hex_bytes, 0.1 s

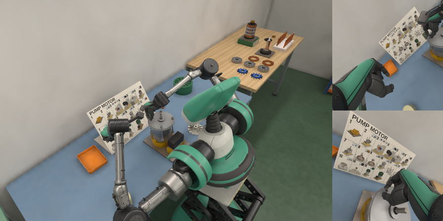R -121 839 887, -5 100 -2, -56 -1 83, 2, tips 16 34 124, 17 57 125, 6 45 62, -10 43 56, -22 42 51. L -237 724 610, 1 100 0, 63 -1 -78, 14, tips 15 -27 124, 15 -68 126, 6 -44 74, -10 -40 66, -21 -40 59. Base. Camera 1056, -2 66 75, 100 3 0

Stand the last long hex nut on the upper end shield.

8028017F3800800800FFF800800800800800800800800800800800800800800800800800800800800800D96800800800800800800800800800800800800800800800800800800
